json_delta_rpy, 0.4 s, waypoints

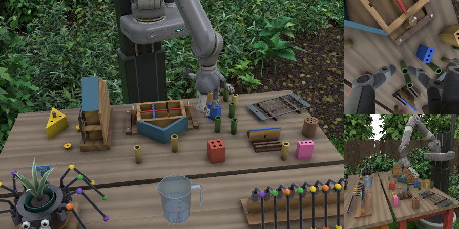R 545 33 113, -7 10 -99, -50 85 12, 26, tips 0 -26 176, 30 116 164, 0 23 178, -30 125 157. Base. Camera 1534 -568 863, -76 34 -56, 43 90 -4

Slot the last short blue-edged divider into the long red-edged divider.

{"arm": {"position": {"x": 84.3, "y": 76.6, "z": -6.7}, "rotation": {"roll": -1.2, "pitch": -1.2, "yaw": 23.6}, "grip": 0.18, "thumb": {"thumb_x": 0.0, "thumb_y": 0.1, "thumb_z": -0.1}, "index": {"index_x": 0.0, "index_y": 7.0, "index_z": -5.4}, "middle": {"middle_x": 0.0, "middle_y": -0.1, "middle_z": 0.0}, "ring": {"ring_x": 0.0, "ring_y": 0.2, "ring_z": 0.4}}}
